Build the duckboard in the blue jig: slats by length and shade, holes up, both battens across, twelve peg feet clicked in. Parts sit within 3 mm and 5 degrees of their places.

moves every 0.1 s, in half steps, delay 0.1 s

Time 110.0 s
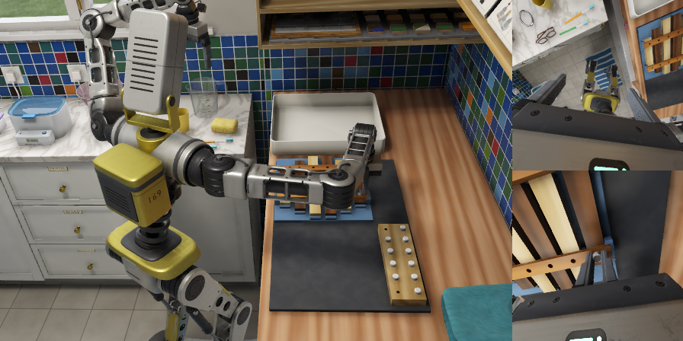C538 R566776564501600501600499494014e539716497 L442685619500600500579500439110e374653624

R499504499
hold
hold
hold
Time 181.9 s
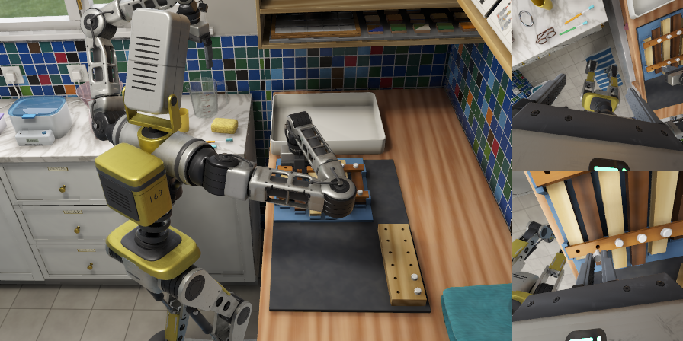C538 R519766566500600500600500495014e539723498 L442685619500600500579500439110e374652624

hold
hold
R501506499
R503514500
R501520501
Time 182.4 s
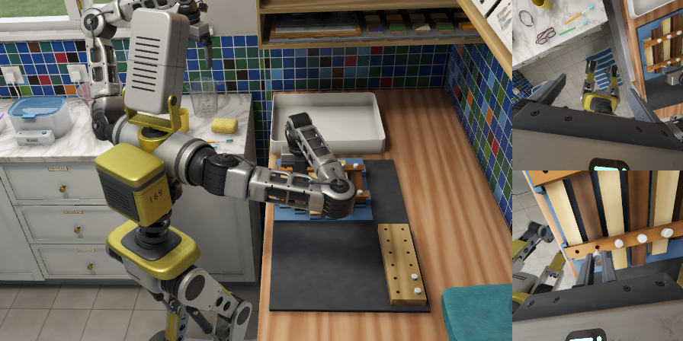C538 R519766566500600500600500495014e538723497 L442685619500600500579500439110e374652624

R500522500
R500520500
R500518500
R500518500
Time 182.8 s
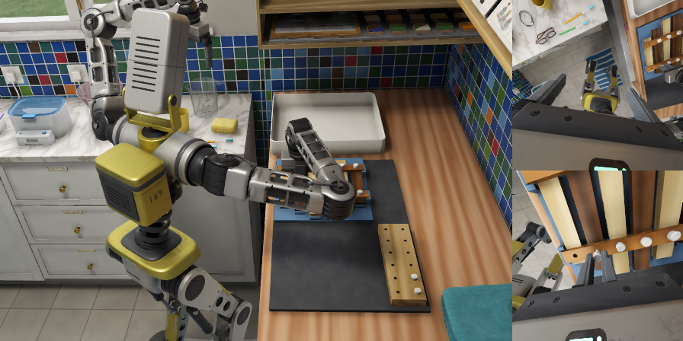C538 R519771566500600500600500495014e538724497 L442685619500600500579500439110e374652624

R500518500
R501522499
R501524499
R501526499
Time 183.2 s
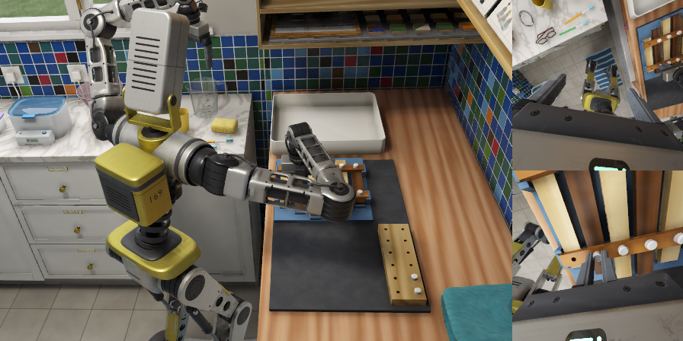C538 R519775566500600500600500495014e538725497 L442685619500600500579500439110e374652624

R501528499
R501532499
hold
R501520499
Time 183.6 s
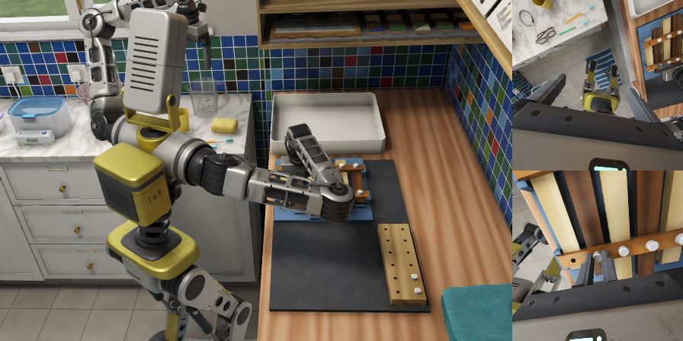C538 R519775566501600501600499495015e538725496 L442685619500600500579500439110e374652624

R501506499
R501504499
hold
hold
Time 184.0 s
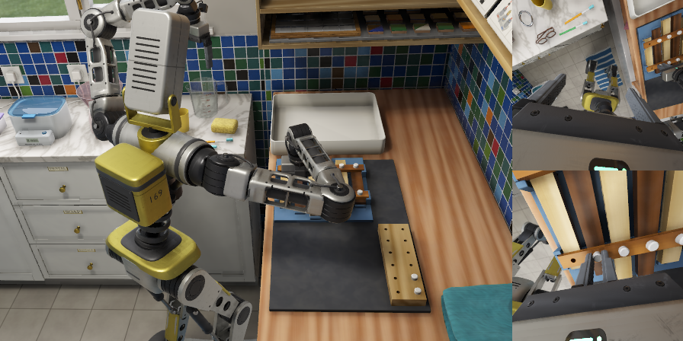C538 R519775566500600501600500495015e538726496 L442685619500600500579500439110e374653624

hold
R500500500500500500500
hold
hold
hold
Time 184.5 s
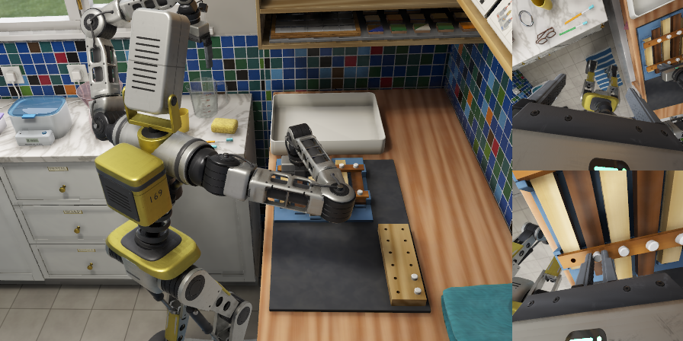C538 R519775566500600501600500495015e538726496 L442685619500600500579500439110e374652624

R500500500500500500510
R500500500500500500507
hold
R503482497
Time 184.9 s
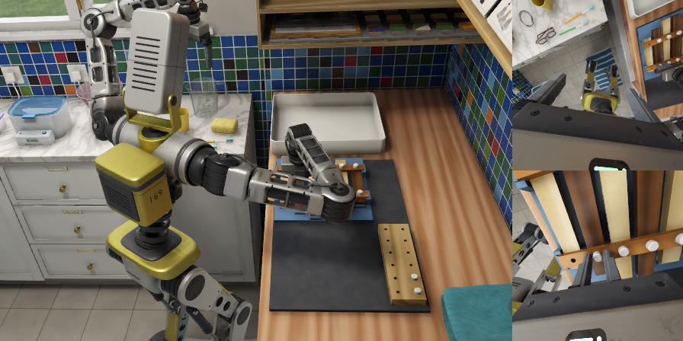C538 R519775566500600501600500495022e538726496 L442685619500600500579500439110e374652624

R507460493
R526458467
R550472438499500499506
R563486420
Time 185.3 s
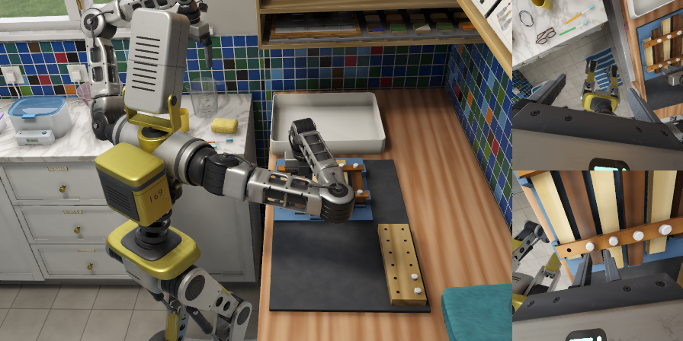C538 R523768561500600501600500495022e537723493 L442685620500600500579500439110e374652624

R567494418
R567496418
R569500417
R569500417
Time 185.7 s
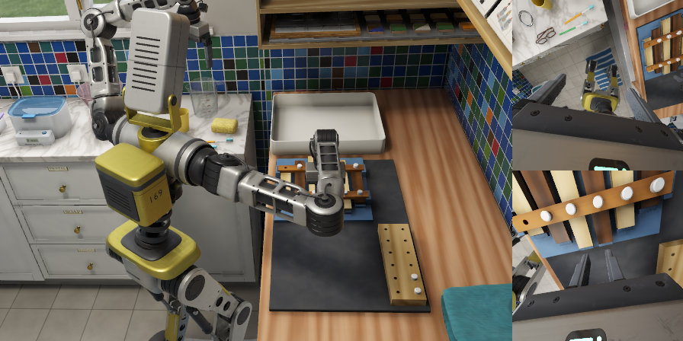C538 R538767543501600500600499495028e528714473 L442685619500600500579500439110e374652624

R566500417
R567500418500500500500e462480461
R567500418e467488468
R569500417
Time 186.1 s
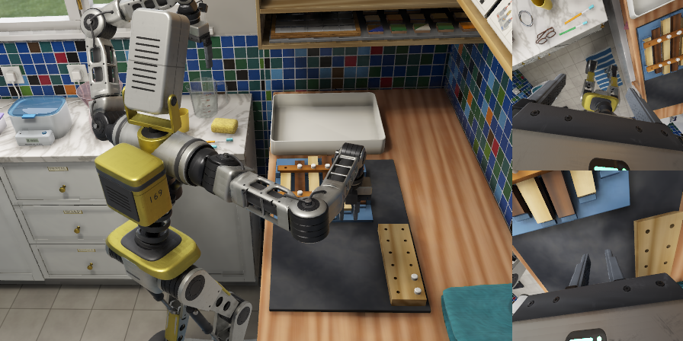C538 R551767526500600500600500495028e519708462 L442685619500600500579500439110e374652624

R569500417
R567500418
R567500418
R566502417
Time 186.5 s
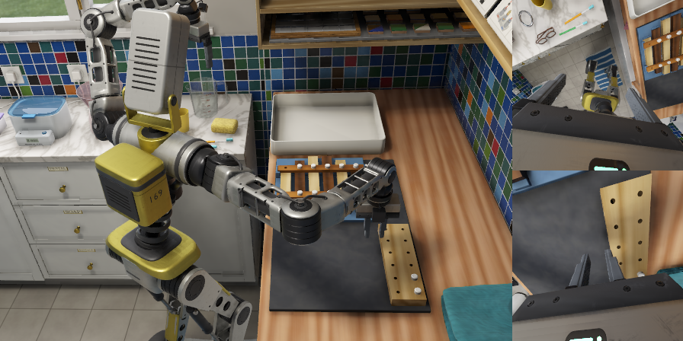C538 R568767505500600501600500495028e514705458 L442685619500600500579500439110e374652624

R567504418
R566508420
R563514423
R549522442
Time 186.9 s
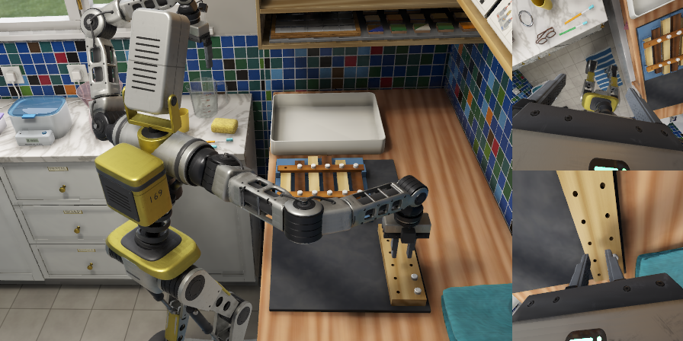C538 R583768486500600501600500494028e515706459 L442685619500600500579500439110e374652624

R532528464
R517524483
R505516494
R500508500
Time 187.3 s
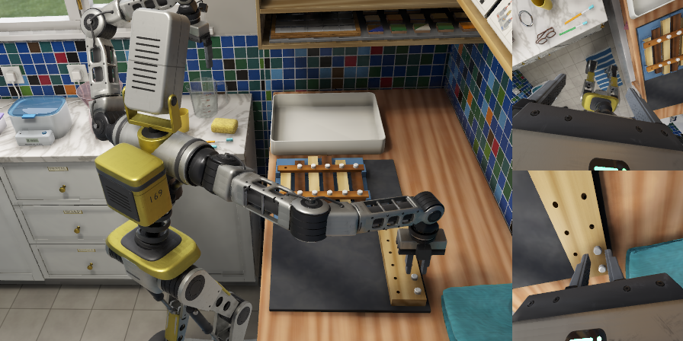C538 R589773479500600500600500495028e519708462 L442685619500600500579500439110e374652624

hold
hold
R500514503
R500524503
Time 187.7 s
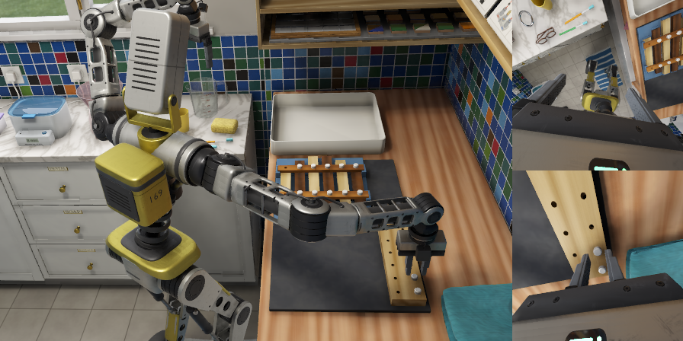C538 R589774479500600500600500495028e519708462 L442685619500600500579500439110e374652624

R501524501
R500518500
R500510500
hold
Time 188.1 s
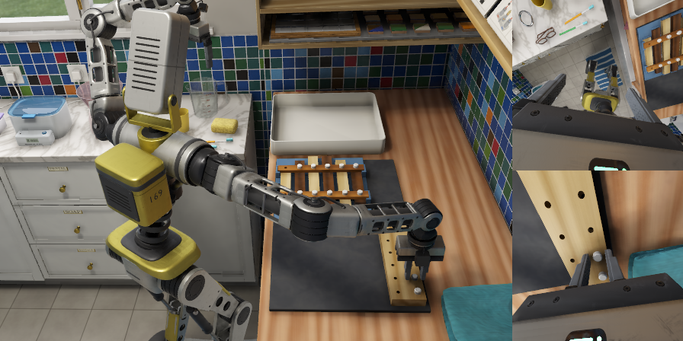C538 R589779479500600500600500495028e520709463 L442685619500600500579500439110e374652624

hold
R500500500500502500472
hold
R500500500500500500500
hold
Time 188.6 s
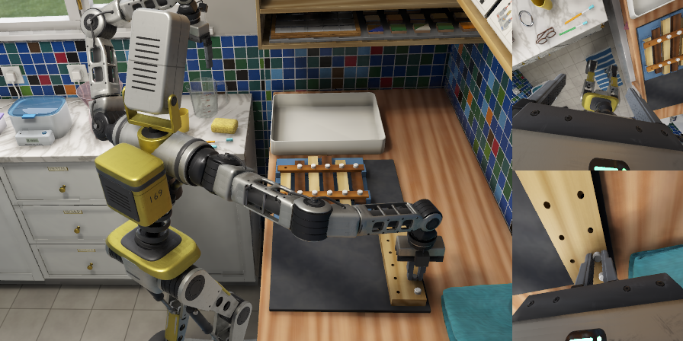C538 R589779479500600500600500494015e520709463 L442685619500600500579500439110e374652624

hold
hold
R500474500
R500444500e494504492
R497420503e490500491
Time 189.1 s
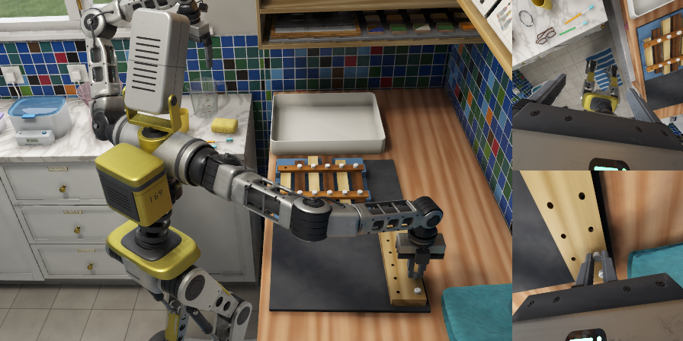C538 R589775479500600500600500494015e519708462 L442685619500600500579500439110e374652624

R492410512
R473428540
R455456569
R443478586
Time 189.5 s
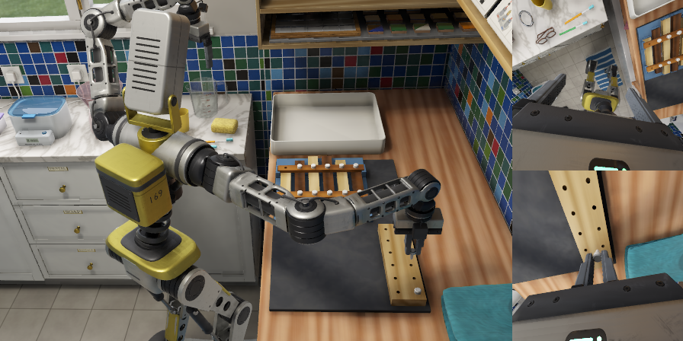C538 R585758486501600500600499494015e517707460 L442685619500600500579500439110e374653624

R440492591
R440498591
R440502591e509512505
R440502589
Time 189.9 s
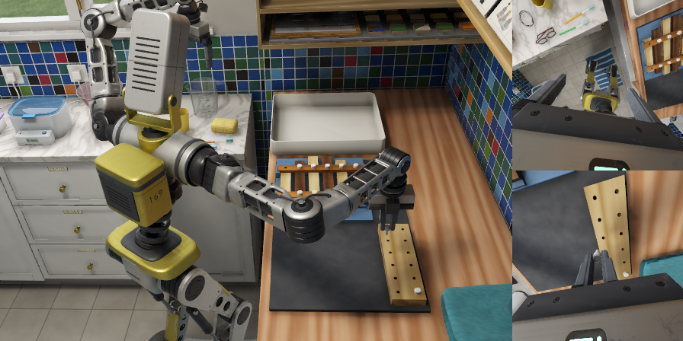C538 R572756506501600500600499494015e516706459 L442685619500600500579500439110e374653624

R442500590
R440502591
R440500591
R440500589
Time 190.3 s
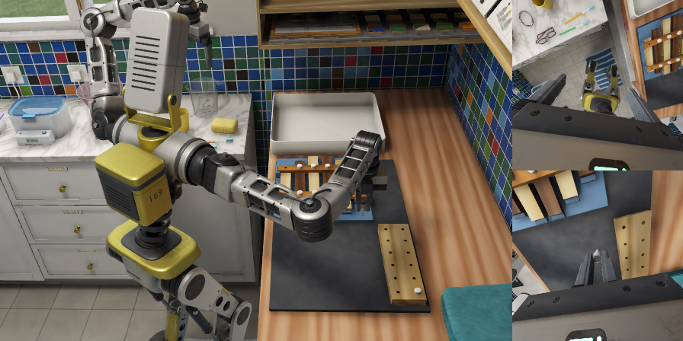C538 R559756526501600500600499494015e520709463 L442685619500600500579500439110e374652624

R440500589
R442500590
R442500590
R442500590
